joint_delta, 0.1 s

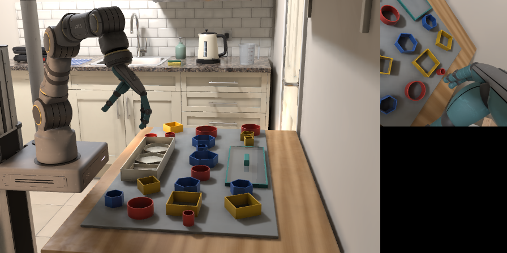R joints 41 21 -6 63 6 76 -44, 395 -338 235, -35 -14 -93, 93 -15 -33, 81, tips 13 -10 103, 18 89 104, 3 90 105. Torso joints 488. Base. Camera 662 -1255 487, -12 95 -28, 99 12 -1

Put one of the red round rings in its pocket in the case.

R530668643371384407644500 B500500500
